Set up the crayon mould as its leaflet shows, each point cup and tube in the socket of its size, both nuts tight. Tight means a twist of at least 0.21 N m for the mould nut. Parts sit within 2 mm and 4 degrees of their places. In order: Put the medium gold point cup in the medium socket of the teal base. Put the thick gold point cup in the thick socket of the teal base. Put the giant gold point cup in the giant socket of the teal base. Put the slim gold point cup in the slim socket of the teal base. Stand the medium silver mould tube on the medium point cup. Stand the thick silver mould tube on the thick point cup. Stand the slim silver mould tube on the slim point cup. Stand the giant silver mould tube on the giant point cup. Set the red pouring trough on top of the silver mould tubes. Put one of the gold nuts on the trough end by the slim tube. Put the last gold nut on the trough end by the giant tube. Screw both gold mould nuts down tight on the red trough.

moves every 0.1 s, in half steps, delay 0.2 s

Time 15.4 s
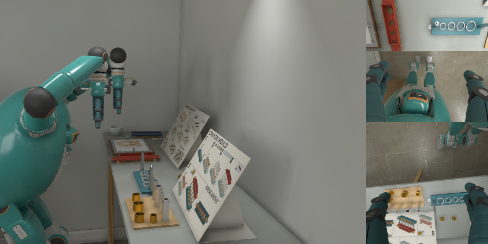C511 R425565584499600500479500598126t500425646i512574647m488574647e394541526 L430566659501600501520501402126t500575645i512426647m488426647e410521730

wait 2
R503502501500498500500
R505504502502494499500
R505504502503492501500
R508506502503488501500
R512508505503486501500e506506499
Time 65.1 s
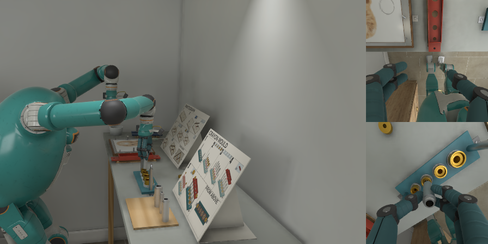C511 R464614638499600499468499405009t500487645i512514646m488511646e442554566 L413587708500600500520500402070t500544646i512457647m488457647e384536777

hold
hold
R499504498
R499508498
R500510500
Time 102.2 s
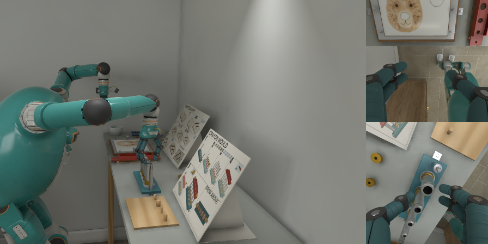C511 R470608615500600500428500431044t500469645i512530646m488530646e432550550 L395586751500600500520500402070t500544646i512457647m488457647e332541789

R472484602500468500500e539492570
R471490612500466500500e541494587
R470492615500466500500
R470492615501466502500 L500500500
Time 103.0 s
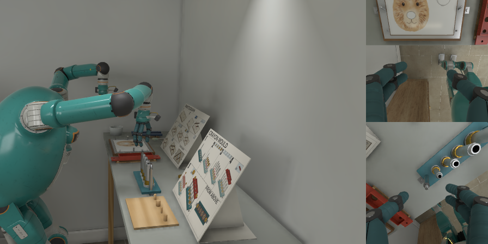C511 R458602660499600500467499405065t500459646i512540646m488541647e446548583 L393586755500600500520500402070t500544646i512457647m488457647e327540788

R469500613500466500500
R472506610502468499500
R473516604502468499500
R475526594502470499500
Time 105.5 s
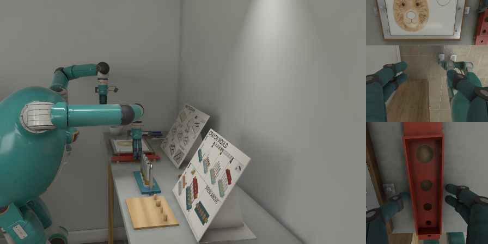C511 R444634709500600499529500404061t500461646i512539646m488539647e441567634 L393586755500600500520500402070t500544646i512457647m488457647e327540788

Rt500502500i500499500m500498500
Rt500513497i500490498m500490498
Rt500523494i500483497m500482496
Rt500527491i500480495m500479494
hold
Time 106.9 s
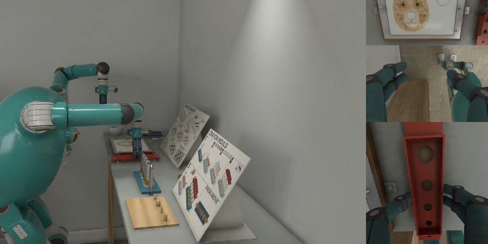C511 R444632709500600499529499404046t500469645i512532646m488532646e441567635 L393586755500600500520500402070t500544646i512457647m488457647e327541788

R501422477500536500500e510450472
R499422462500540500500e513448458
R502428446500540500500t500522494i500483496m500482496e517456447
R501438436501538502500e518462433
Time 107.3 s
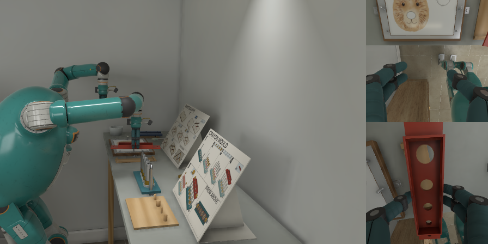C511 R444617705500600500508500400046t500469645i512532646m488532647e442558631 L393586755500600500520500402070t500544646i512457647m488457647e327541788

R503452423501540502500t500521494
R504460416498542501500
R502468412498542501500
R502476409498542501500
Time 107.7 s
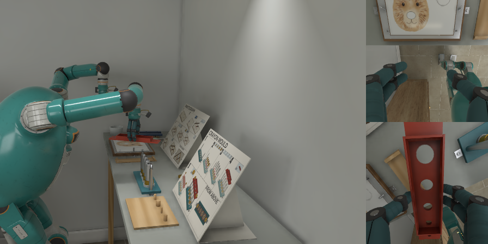C511 R445605690500600501477501403046t500468645i512532646m488532647e446550617 L393586755500600500520500402070t500544646i512457647m488457647e327541788

R502484405498542501500
R502488405500542500500
R503490407500544500500
R502490405499544503500
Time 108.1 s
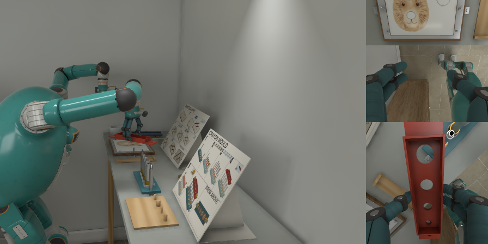C511 R445600669500600500447500415046t500468645i512532646m488532647e447546597 L393586755500600500520500402070t500544646i512457647m488457647e327541788

R502492405499542503500e475486406
R502492405498542501500
R502492405498542501500
R503496407500542500500
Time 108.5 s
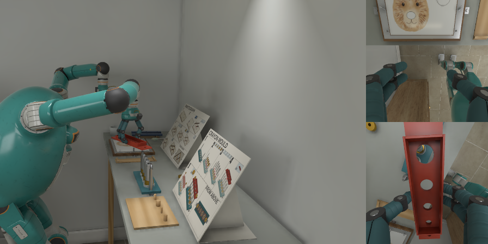C511 R446598649499600501423500437046t500468645i512532646m488532647e443544576 L393586755500600500520500402070t500544646i512457647m488457647e327541788

R504504417500538500500
R503514432498532501500
R501522456498524501500
R500524479500516500500
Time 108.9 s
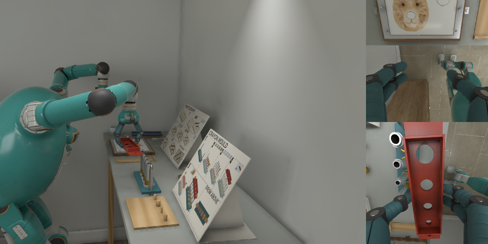C511 R446599629500600501407500463046t500468645i512532646m488532647e434543556 L393586755500600500520500402070t500544646i512457647m488457647e327541788

R501514493500508500500
hold
hold
R514500504
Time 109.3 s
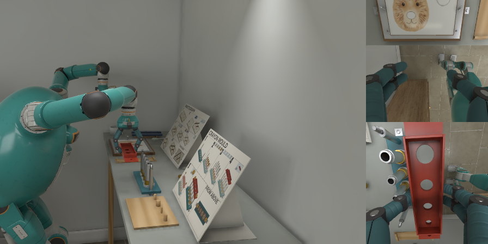C511 R446603625500600501404500473046t500468645i512532646m488532647e431545551 L393586755500600500520500402070t500544646i512457647m488457647e327541788

R528500510
R543502515498500501500e516502521
R553504517e520502528
R557506516e520508528
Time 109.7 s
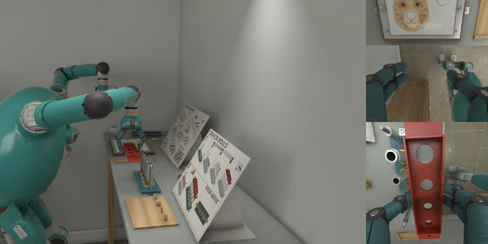C511 R450603626499600500404499473046t500468645i512532646m488532647e432545552 L393586755500600500520500402070t500544646i512457647m488457647e327541788

R555508517498500501500e520510528
R546508513e516506525
R533506509
R516504505
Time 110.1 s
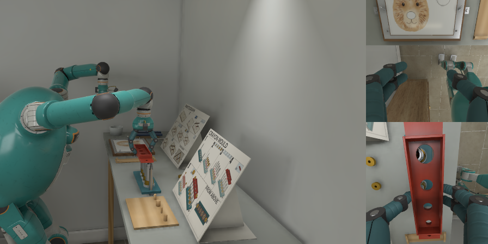C511 R463605630498600499404498473046t500468645i512532646m488532647e437547559 L393586755500600500520500402070t500544646i512457647m488457647e327541788

R505500502
hold
hold
hold
R501500497502500499500
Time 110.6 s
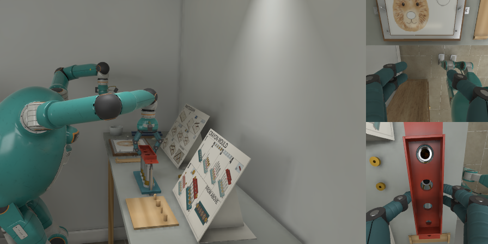C511 R466606631498600499404498473046t500468645i512532646m488532647e438548561 L393586755500600500520500402070t500544646i512457647m488457647e327541788

R501502497
R499506498
R500508500
R500508500
R500508500
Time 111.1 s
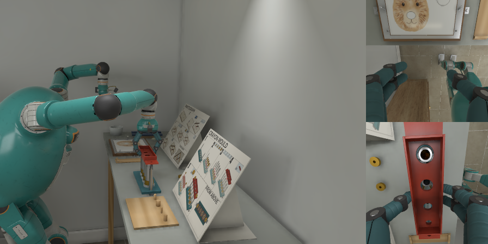C511 R466607630499600500404499473046t500468645i512532646m488532647e438548561 L393586755500600500520500402070t500544646i512457647m488457647e327541788

R498508501
R498506501
hold
hold
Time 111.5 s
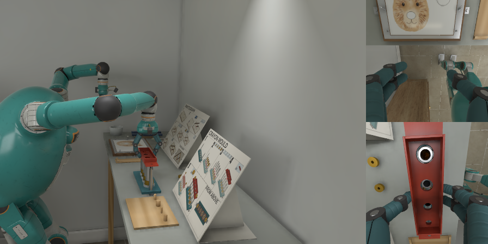C511 R466609630499600500404499473046t500468645i512532646m488532647e438549561 L393586755500600500520500402070t500544646i512457647m488457647e327541788

R500498500
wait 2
R500502500
R502504499
R502506499
R502506499
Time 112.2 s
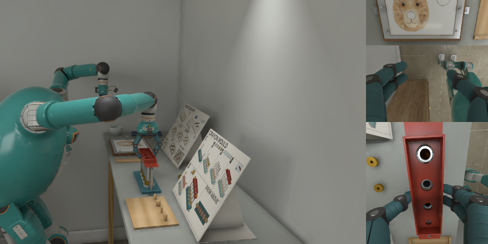C511 R466609630499600500404499473046t500468645i512532646m488532647e438549561 L393586755500600500520500402070t500544646i512457647m488457647e327541788

R499504503
R499502503
R499504498
R498506497
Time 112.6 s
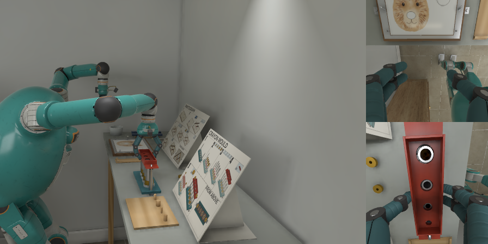C511 R466611630499600500404499473046t500468645i512532646m488532647e438550561 L393586755500600500520500402070t500544646i512457647m488457647e327541788

R496506500
R499502503
R501502502
hold
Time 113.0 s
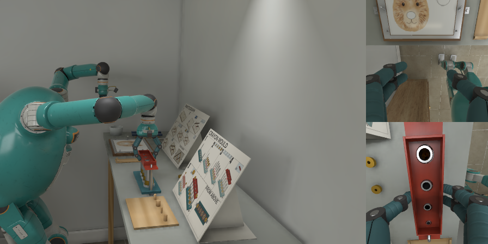C511 R466612630499600500404499473046t500468645i512532646m488531647e438550560 L393586755500600500520500402070t500544646i512457647m488457647e327541788

hold
Rt500516496i500487497m500487497
Rt500505499i500496499m500495499
R500498500t500499500i500501500m500501500
R500496500t500498500i500502500m500502500
Rt500497500i500503500m500503500
R500494500t500497500i500504500m500504500
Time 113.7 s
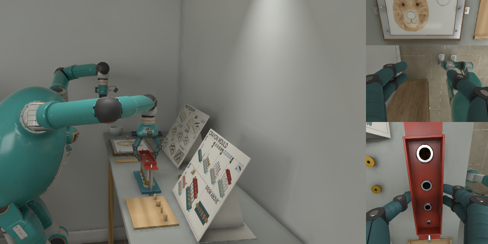C511 R466612630499600500404499473049t500467645i512533646m488532647e438550561 L393586755500600500520500402070t500544646i512457647m488457647e327541788

R500480500t500494500i500505500m500505500
R503466501t500504500i500496500m500495500
R514458504t500505500i500495500m500495500
R528458514m500495500
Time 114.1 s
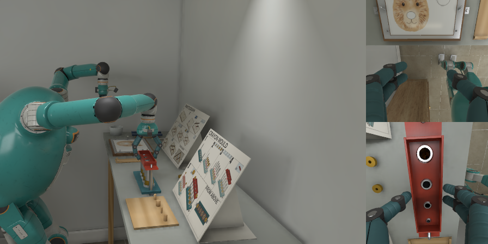C511 R466610630499600500404499473057t500463645i512537646m488537647e438550561 L393586755500600500520500402070t500544646i512457647m488457647e327541788

R556468526t500505500i500495500m500495500
R582480537500498500500t500504500i500495500m500495500
R595494543t500503499i500498499m500497499
R595504543t500511497i500492498m500491498
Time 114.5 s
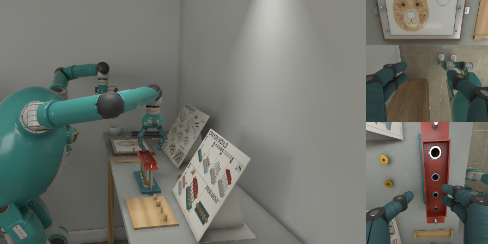C511 R473601633499600500404499473046t500468646i512532647m488531647e440547566 L393586755500600500520500402070t500544646i512457647m488457647e327541788

R586520539t500503500i500498500m500497500
R573538533501500497500t500508499i500494500m500494499
R557558525t500495502i500502502m500503501
R546574520t500495501i500502501
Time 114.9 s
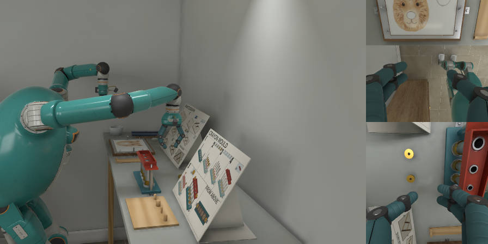C511 R493602642498600500404498472031t500476644i512525645m488524646e447550584 L393586755500600500520500402070t500544646i512457647m488457647e327541788

R533582514m500504501
R520582507
R509566504
R503544501
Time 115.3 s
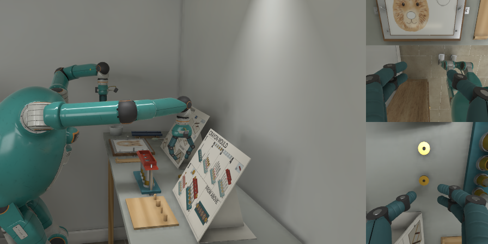C511 R503617647499600500404499472037t500472645i512527647m488526647e449559596 L393586755500600500520500402070t500544646i512457647m488457647e327541788

R500522500
hold
R500502500500498500500
hold
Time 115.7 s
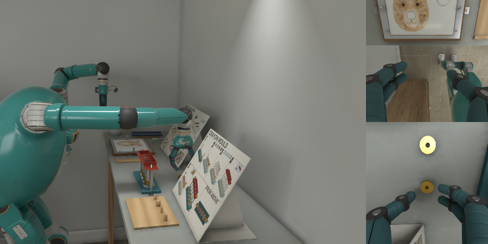C511 R504627648499600500404499472038t500471645i512527647m488527647e449564597 L393586755500600500520500402070t500544646i512457647m488457647e327541788

hold
R500510500
R499522503
R500534504
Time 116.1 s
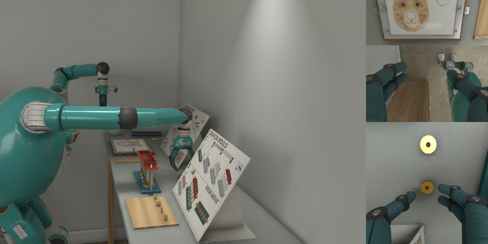C511 R504628648499600500404499471038t500471645i512527647m488527647e449564597 L393586755500600500520500402070t500544646i512457647m488457647e327541788

R502538503
R500536500
R500528500
R500514500
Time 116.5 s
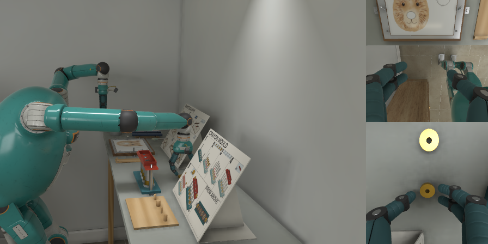C511 R504634648499600500404499471038t500471645i512527647m488527647e449568598 L393586755500600500520500402070t500544646i512457647m488457647e327541788

R500504500
Rt500504500i500496500m500495500
Rt500512500i500489500m500489500
Rt500507499i500494499m500494499
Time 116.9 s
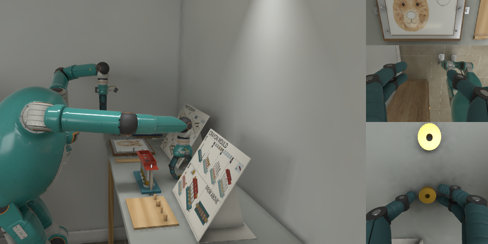C511 R504638648499600500404499471038t500472645i512527647m488527647e449569598 L393586755500600500520500402070t500544646i512457647m488457647e327541788

Rt500517494i500485496m500486496
Rt500526487i500478491m500478491
Rt500527487i500478491m500478491
Rt500525488
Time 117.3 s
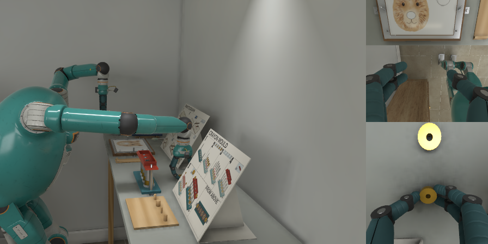C511 R504638648499600500404499471021t500481644i512519646m488519646e449570598 L393586755500600500520500402070t500544646i512457647m488457647e327541788

Ri500479492
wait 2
R500484500
R500462500
R497436502
R489416504e499448489
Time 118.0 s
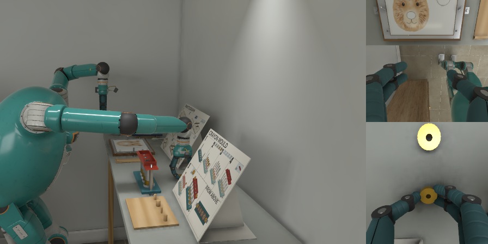C511 R504637648499600500404499471019t500482644i512519646m488518646e449569598 L393586755500600500520500402070t500544646i512457647m488457647e327541788

R476404506
R462404510500502500500
R448418513
R435432518
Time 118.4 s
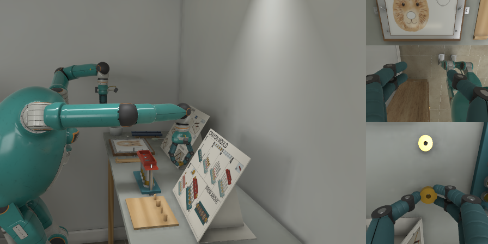C511 R502620649500600500404500471019t500482644i512519646m488518646e449559595 L393586755500600500520500402070t500544646i512457647m488457647e327541788

R420448521
R408460524
R396470528
R393478530
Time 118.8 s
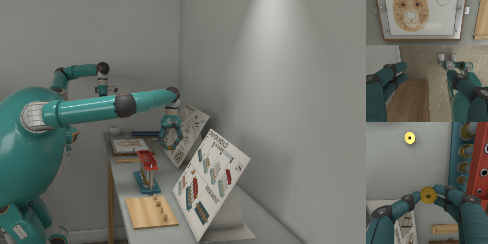C511 R488604653500600500404500472019t500482644i512519646m488518646e447550589 L393586755500600500520500402070t500544646i512457647m488457647e327541788

R403490527
R419502522
R447516516
R473524508
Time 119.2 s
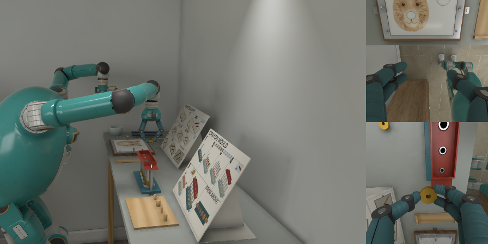C511 R465599659500600500404500472019t500482644i512519646m488518646e446546586 L393586755500600500520500402070t500544646i512457647m488457647e327541788

R490518503
R498506501
R500500500
hold
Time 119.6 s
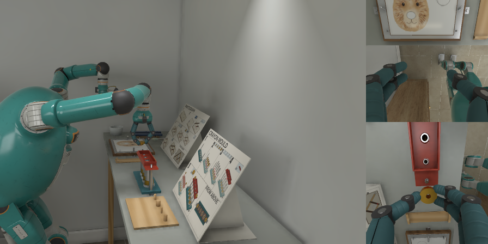C511 R457603661500600500404500472019t500482644i512519646m488518646e446547586 L393586755500600500520500402070t500544646i512457647m488457647e327541788

R500500500500502500500
R503502496
R504502491
R505502488
R504502491
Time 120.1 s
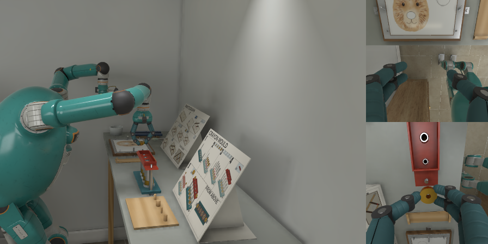C511 R458603660500600500404500473019t500482644i512519646m488518646e446547586 L393586755500600500520500402070t500544646i512457647m488457647e327541788

R504504491
R504506491e498496492
R505508493
R502508495
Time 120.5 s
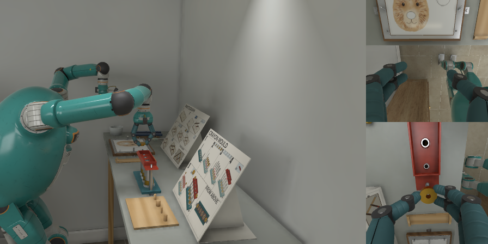C511 R459604658500600500404500473019t500482644i512519646m488518646e446548584 L393586755500600500520500402070t500544646i512457647m488457647e327541788

R501508497
R500508500
R500508500
R500506500
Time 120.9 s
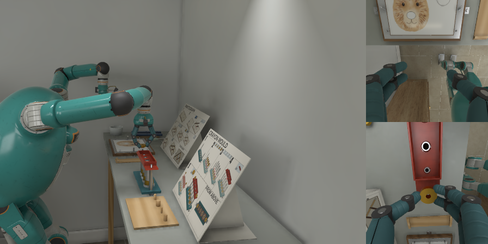C511 R459606657500600500404500473019t500482644i512519646m488518646e446548583 L393586755500600500520500402070t500544646i512457647m488457647e327541788

R500504500
R500504500
R500506500
hold
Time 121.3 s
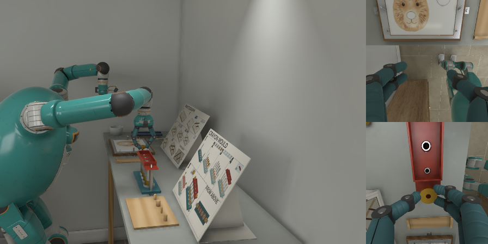C511 R459607657500600500404500473019t500482644i512519646m488518646e446548583 L393586755500600500520500402070t500544646i512457647m488457647e327541788

R500504500t500524489i500478491
R500504500
R500504500
R502504499
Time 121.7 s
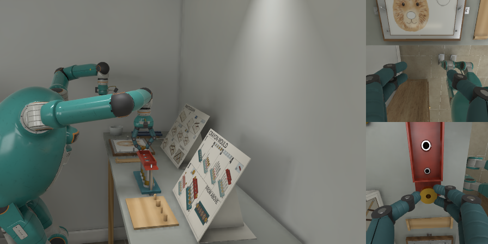C511 R459608657499600501404500473019t500482644i512518646m488518646e446549583 L393586755500600500520500402070t500544646i512457647m488457647e327541788

R502504499
hold
hold
R502502499
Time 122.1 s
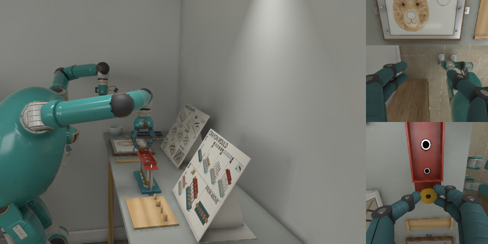C511 R459609657499600501404500473019t500482644i512518646m488518646e446549583 L393586755500600500520500402070t500544646i512457647m488457647e327541788

R502504499
R502508499
R502508499
R501508497
R501508497
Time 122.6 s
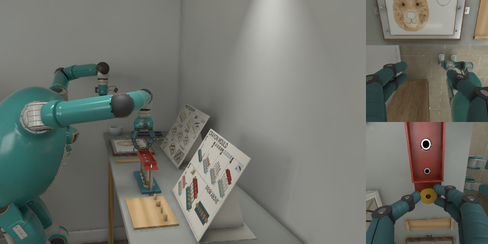C511 R459610657499600501404500473019t500482644i512518646m488518646e446550583 L393586755500600500520500402070t500544646i512457647m488457647e327541788

hold
R501508497
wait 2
Rt500515494i500487496m500487496
R501506497t500503499i500498499m500498499
Rt500499500i500501500m500501500
R503504498t500498500i500502500m500502500
R502502499t500497500i500503500m500503500
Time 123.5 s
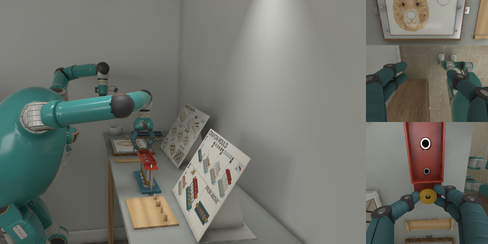C511 R459610657500600501404500473021t500480644i512519646m488519646e446550583 L393586755500600500520500402070t500544646i512457647m488457647e327541788

R500496500t500494500i500506500m500505500
R500480500t500494500i500506500m500506500
R502462499500502500500t500495501i500505501
R514452492500508500500m500503501
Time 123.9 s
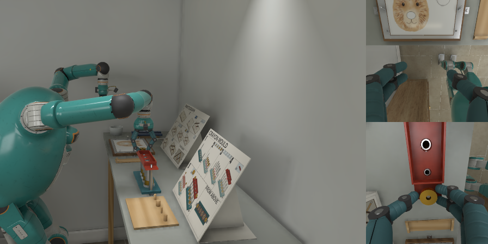C511 R459610657499600500404500473031t500476644i512524646m488524646e446550583 L393586755500600500520500402070t500544646i512457647m488457647e327541788

R528452484500512500500t500498501
R552470471500518500500
R573492459500522500500
R588516449500524500500
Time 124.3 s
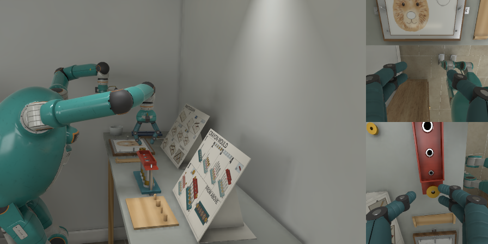C511 R464600655500600500402500479039t500472645i512527647m488528647e445546582 L393586755500600500520500402070t500544646i512457647m488457647e327541788

R600530445500526500500
R603540443500528500500
R601544444499530498500
R598552446499530498500
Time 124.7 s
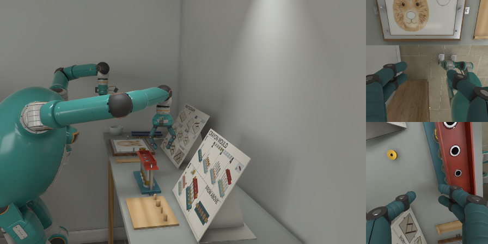C511 R484604643499600501400499499039t500472646i512527647m488528647e445549579 L393586755500600500520500402070t500544646i512457647m488457647e327541788

R591560450500528500500
R573566459499524498500
R552568471499520498500
R532558484501516497500
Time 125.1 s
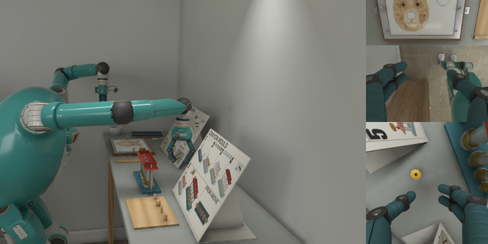C511 R504616631499600501402498521039t500472646i512527647m488528647e447556582 L393586755500600500520500402070t500544646i512457647m488457647e327541788

R515544494499512498500
R503524498499506498500
hold
hold
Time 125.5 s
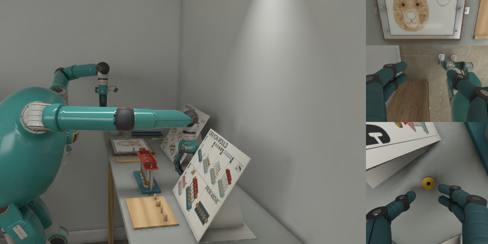C511 R510627628499600500405499531039t500472646i512527647m488528647e448563586 L393586755500600500520500402070t500544646i512457647m488457647e327541788

R499510498
R495520496
R493532492
R493538492
